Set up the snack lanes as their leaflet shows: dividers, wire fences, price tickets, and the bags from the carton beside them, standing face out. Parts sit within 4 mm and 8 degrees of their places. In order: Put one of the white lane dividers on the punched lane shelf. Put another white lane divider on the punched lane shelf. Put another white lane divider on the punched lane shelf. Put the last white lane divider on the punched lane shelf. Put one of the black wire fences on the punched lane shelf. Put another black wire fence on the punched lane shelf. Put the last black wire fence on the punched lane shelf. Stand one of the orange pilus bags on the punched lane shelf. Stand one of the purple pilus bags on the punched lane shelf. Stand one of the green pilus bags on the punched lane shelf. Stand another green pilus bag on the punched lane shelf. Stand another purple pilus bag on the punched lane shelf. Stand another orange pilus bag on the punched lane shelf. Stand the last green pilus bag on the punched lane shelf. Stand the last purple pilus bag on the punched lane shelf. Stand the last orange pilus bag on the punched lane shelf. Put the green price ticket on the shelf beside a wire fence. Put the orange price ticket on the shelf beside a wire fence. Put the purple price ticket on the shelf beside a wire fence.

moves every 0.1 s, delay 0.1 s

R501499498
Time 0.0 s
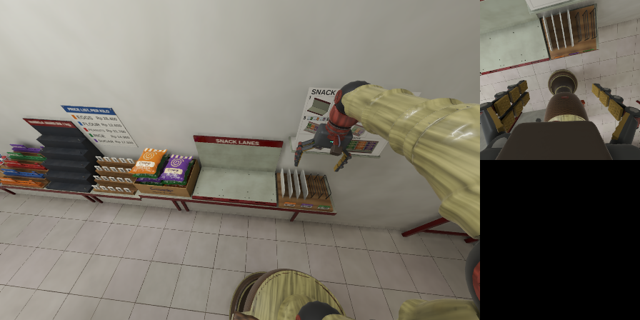C549 R574622347500600499597500475132e555530247 E515549

B501505503
B503517512
R498498500 B505531523
B507543532
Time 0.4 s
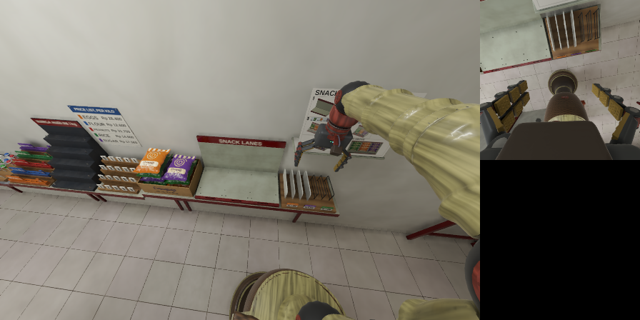C549 R573623347499600499597501475132e553531247 E515549

B508551537
B508552537
B507547534
B505536526
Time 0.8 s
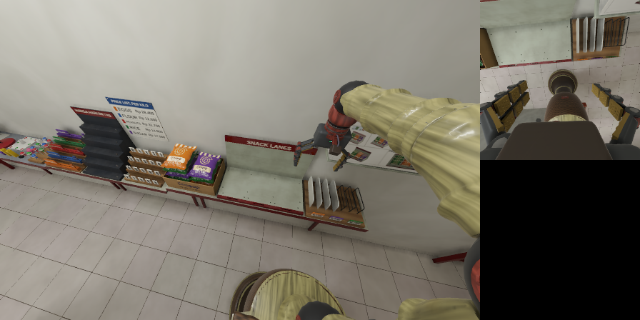C549 R575622346501600499597499475132e559530244 E515549

B503521516
hold
hold
hold
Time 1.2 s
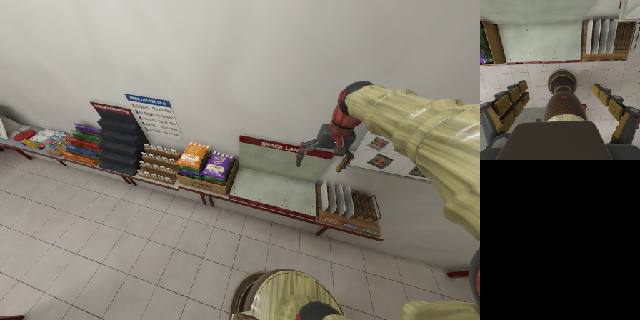C549 R577622346500600499597499475132e556530246 E515549

hold
hold
hold
hold
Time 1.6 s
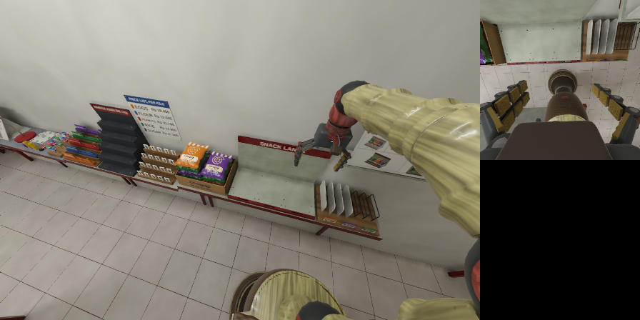C549 R574622347500600499597499475132e555530247 E515549

hold
E499500
E484503
E457507
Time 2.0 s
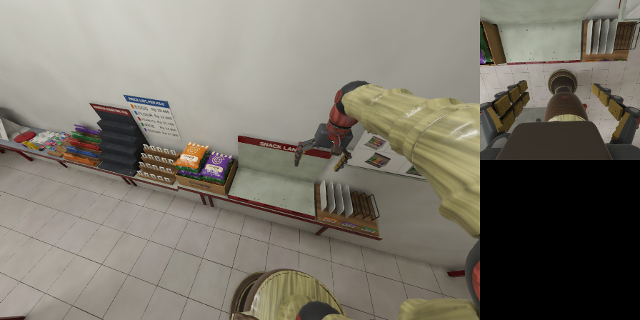C549 R574622347500600499597500475132e554530247 E515549

E432512
E423513
E437511
hold
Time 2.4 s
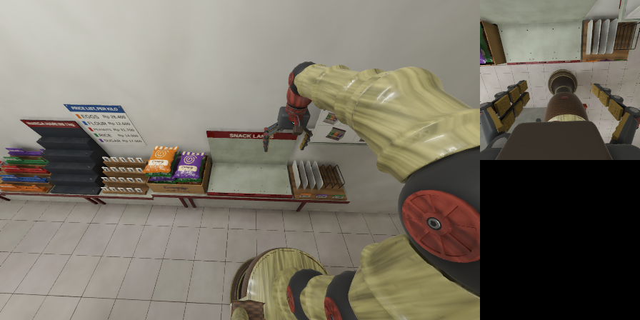C552 R541622363500600499600500502132e549530261 E499552

hold
hold
hold
hold
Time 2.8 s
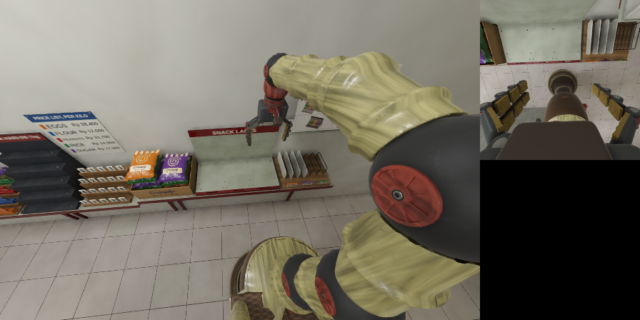C553 R529621366501600499599500511132e546529265 E494553

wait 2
R509511501501500500490
R519525503503500500476
R526535505504500501500
R530538506505500501462
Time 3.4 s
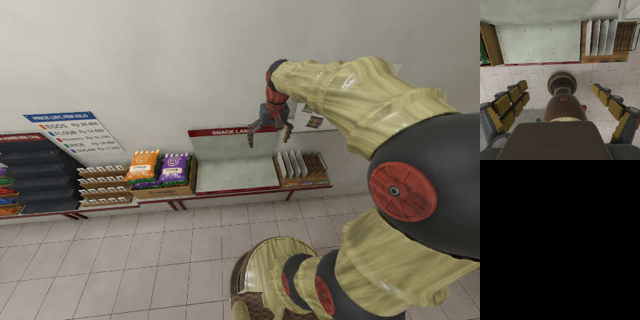C553 R532627367501600501599499511132e546530266 E494553

R531540506506500500500
R531541506506500500460
R530541505506500500468
R531541506506500500462
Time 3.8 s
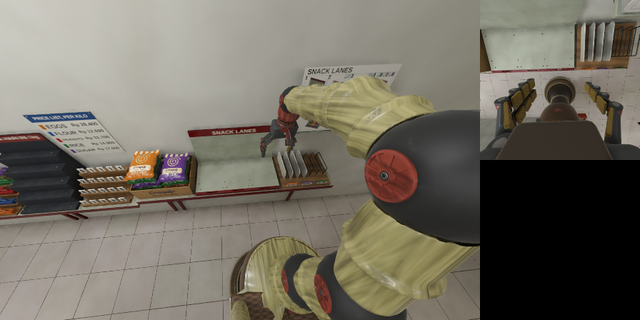C553 R545645370499600508599500511103e548531270 E494553

R531541506506500500500
R531541506506500500467
R531541505506500500500
R530541506505500500471
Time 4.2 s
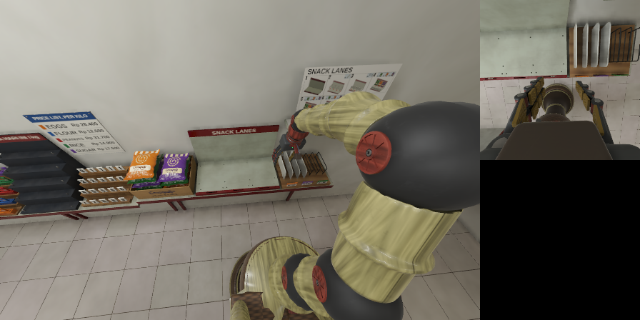C553 R557664373498599515599501511066e551534277 E494553

R530541506505501500500
R529540506506501500481
R525533504505500499500
R519524502504500499500
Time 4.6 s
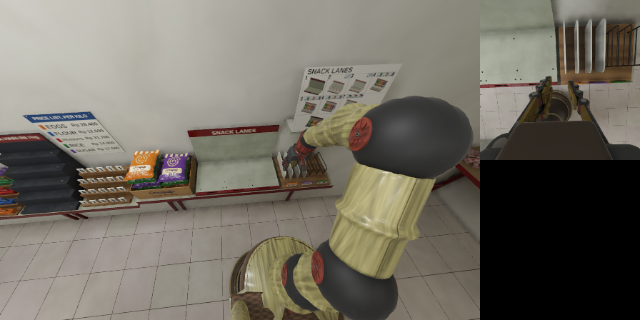C553 R570682376497597522599501510031e556540288 E494553

R511513501
hold
hold
hold
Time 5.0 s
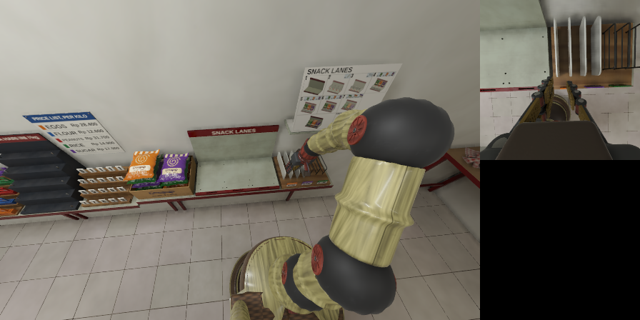C553 R575690377497597525599501510029e559543293 E494553

hold
hold
R500498498
R499497498
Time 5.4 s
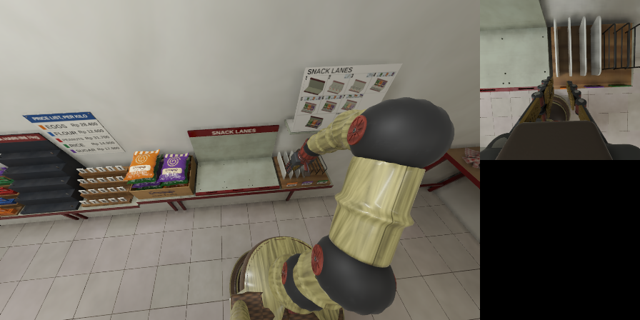C553 R575689377497597526599500510029e559543293 E494553

hold
hold
hold
R498506509
R496514520
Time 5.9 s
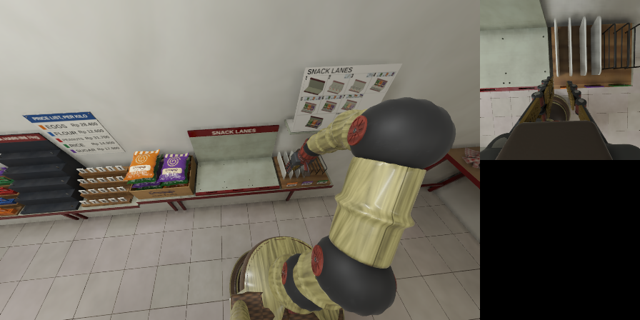C553 R575689377497597526599500510029e559543292 E494553

R495521529
R494523533
R494525531
R495524526
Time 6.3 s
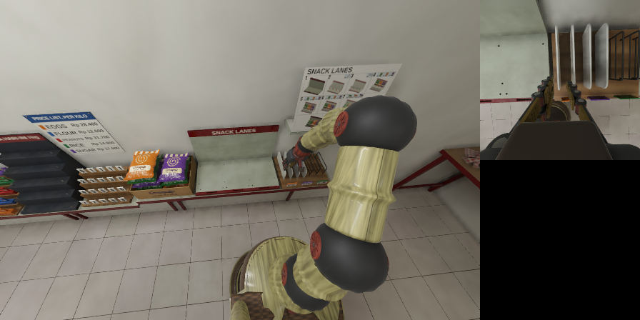C553 R573698389497597525600500510029e560550305 E494553

R497523518
R498522511
R499521507
R500517505
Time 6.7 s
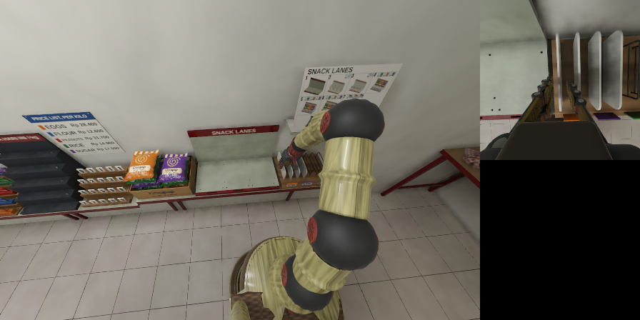C553 R571708397497597525600500510029e561559316 E494553

R500509502
R500502500501499500500
hold
R499498498500500500471
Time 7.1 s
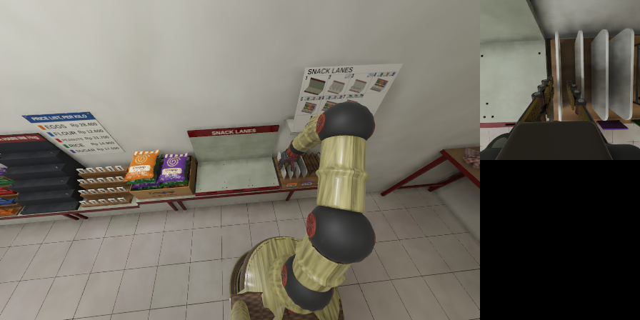C553 R571715399497597525599500511029e561563320 E494553

hold
hold
hold
hold
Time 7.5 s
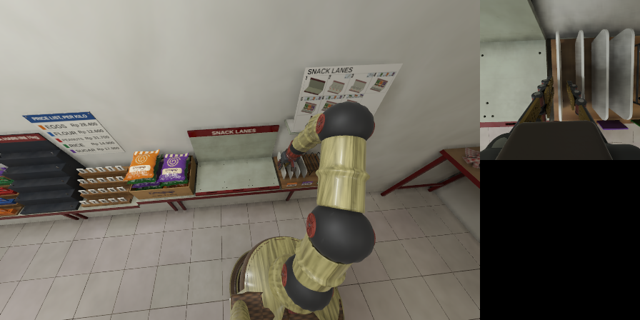C553 R571714399497597525599500511029e561563320 E494553

hold
hold
hold
hold
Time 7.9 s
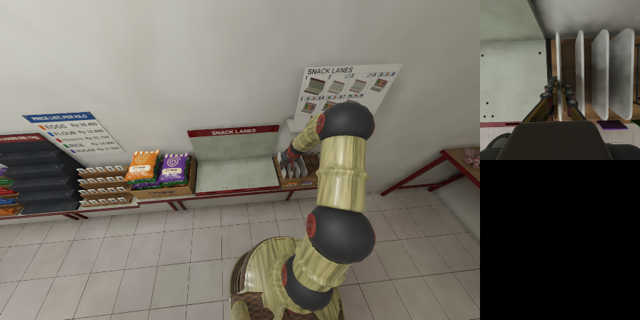C553 R571714399497597525599500511005e561563320 E494553

R499498499
hold
hold
R499486499
R497474499
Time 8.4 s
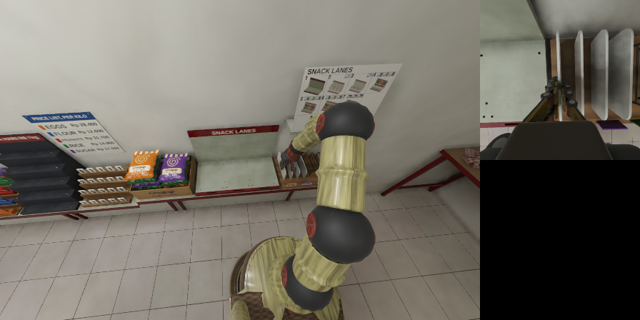C553 R571714399498597525599500511004e561563320 E494553

R486470497
R473476496
R460486495
R451495495
